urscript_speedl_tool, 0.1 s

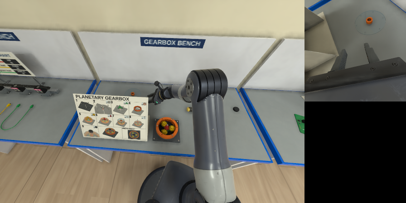R -31 651 517, -73 64 24, 31 0 95, 48. Base. Camera 751, 0 80 61, 100 0 0

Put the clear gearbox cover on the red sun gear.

speedl(in_tool([0.067, 0.150, 0.184, 0.19, 0.03, -0.14]), a=5)
rq_move(143)
set_base([0.000, 0.000, 0.00])
